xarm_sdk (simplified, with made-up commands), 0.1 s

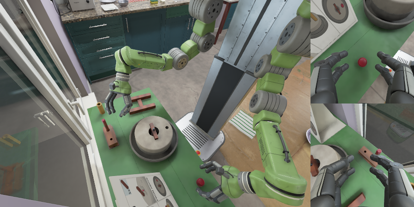R 621 -186 143, 55 37 -75, 55 -84 -1, 38, tips 18 -27 147, 18 27 147, -18 27 147, -18 -27 147. L 513 259 59, 28 -51 -81, -87 -49 0, 70, tips 18 43 147, 18 -43 147, -18 -43 147, -18 42 147. Base. Camera 749 223 672, -43 -48 -76, -76 65 1
right.set_servo_cartesian([621.1, -185.9, 143.4, -179.3, -41.3, 32.7])
right.set_gripper_position(257)
right.move_thumb(18.5, -27.1, 146.6)
right.move_index(18.4, 27.1, 147.0)
right.move_middle(-18.4, 26.5, 147.0)
right.move_ring(-18.4, -27.0, 147.0)
left.set_servo_cartesian([512.7, 259.2, 58.7, -180.0, -35.6, -60.8])
left.set_gripper_position(471)
left.move_thumb(18.5, 43.2, 146.8)
left.move_index(18.4, -42.7, 146.6)
left.move_middle(-18.4, -42.7, 146.8)
left.move_ring(-18.4, 42.4, 146.9)
base.move(0.0, 0.0, 0.0)

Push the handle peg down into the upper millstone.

right.set_servo_cartesian([639.9, -213.7, 113.2, -179.4, -41.8, 26.5])
right.set_gripper_position(258)
right.move_thumb(18.5, -26.5, 146.5)
right.move_index(18.4, 26.5, 146.9)
right.move_middle(-18.4, 26.6, 146.9)
right.move_ring(-18.4, -26.4, 146.9)
left.set_servo_cartesian([512.5, 259.2, 58.7, -180.0, -35.6, -60.8])
left.set_gripper_position(473)
left.move_thumb(18.5, 43.4, 146.8)
left.move_index(18.4, -42.5, 146.8)
left.move_middle(-18.4, -42.6, 146.8)
left.move_ring(-18.4, 42.8, 146.9)
base.move(0.0, 0.2, 0.0)
